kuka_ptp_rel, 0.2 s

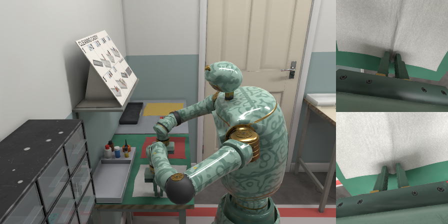R joints 76 21 -71 113 118 -137 46, 444 -57 14, 0 -1 -100, 100 -1 0, 19. L joints 99 45 -95 121 111 -101 17, 455 169 13, 0 0 -100, -100 2 0, 14. Torso joints 177. Base. Camera 362 1092 788, 4 -92 -39, -100 -4 -3

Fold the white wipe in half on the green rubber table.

R: PTP_REL {A1 0.07, A2 0.04, A3 -0.08, A4 0.03, A5 -0.03, A6 0.15, A7 0.42}
R: GRIP(12.3)
L: PTP_REL {A1 0.12, A2 0.00, A3 -0.17, A4 0.28, A5 -0.15, A6 -0.17, A7 0.38}
L: GRIP(8.6)
